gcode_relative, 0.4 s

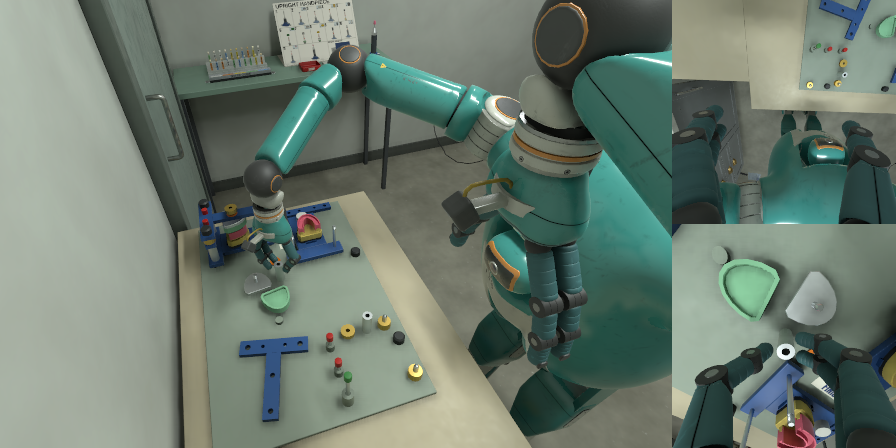R 525 -280 60, 0 1 -100, 69 -73 -1, 24, tips 0 -21 144, 12 20 146, -12 21 146. L 343 146 405, 0 0 -100, 0 -100 0, 126, tips 0 75 145, 12 -74 147, -12 -74 147. Base. Camera 565 336 707, -21 -72 -66, -95 30 -2

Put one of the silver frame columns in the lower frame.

T1 G91 G1 X0.8 Y0.2 Z-1.7 A0.0 B0.0 C0.0 S16.1
T1 M100 (thumb) 0.0 1.2 2.3
T1 M100 (index) 0.0 -1.0 1.0
T1 M100 (middle) 0.0 -1.1 1.4
